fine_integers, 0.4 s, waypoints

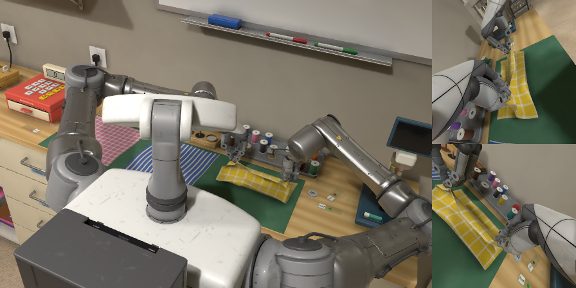R 639 -95 76, 1 0 -100, 96 26 1, 0, tips 18 47 133, 26 56 136, 3 51 135, -12 51 131. L 641 92 84, 0 0 -100, -35 94 0, 0, tips 19 -51 131, 25 -59 134, 10 -59 139, -11 -51 132. Base. Camera -366 -244 851, 77 30 -56, 41 -91 7
63930,-9495,7563,19027,24902,173,0,1808,4716,13302,2632,5594,13626,304,5141,13505,-1154,5062,13126,64120,9233,8388,5601,-30868,-40,0,1891,-5112,13106,2535,-5883,13352,988,-5908,13914,-1104,-5132,13152,0,0,0

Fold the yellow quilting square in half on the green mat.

66099,-9486,6281,19008,24870,200,0,2106,7654,11703,1982,3476,12553,528,4270,12981,-1152,5169,13148,66572,9027,6975,5617,-30898,-66,0,2138,-7444,11797,2166,-4546,12737,504,-4035,12957,-1105,-5125,13152,0,-5,-4
